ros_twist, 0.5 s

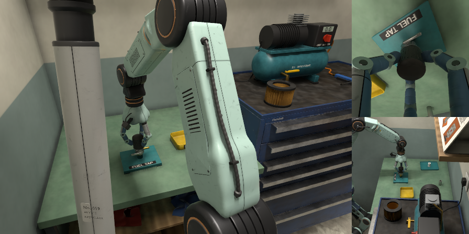R 370 275 90, 0 0 -100, 56 83 0, 33, tips 0 -25 146, 23 14 146, -19 11 145. Base. Camera -293 58 557, 87 10 -48, 11 -99 -1

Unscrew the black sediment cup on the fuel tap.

twist: {linear: {x: -0.001, y: 0.001, z: 0.000}, angular: {x: 0.00, y: 0.01, z: 1.99}}
gripper: {position: 0.019}
thumb: {thumb_x: 0.000, thumb_y: 0.000, thumb_z: 0.000}
index: {index_x: 0.000, index_y: 0.000, index_z: 0.000}
middle: {middle_x: 0.000, middle_y: 0.000, middle_z: 0.000}
cmd_vel: {linear: {x: 0.000, y: 0.000}, angular: {z: 0.000}}
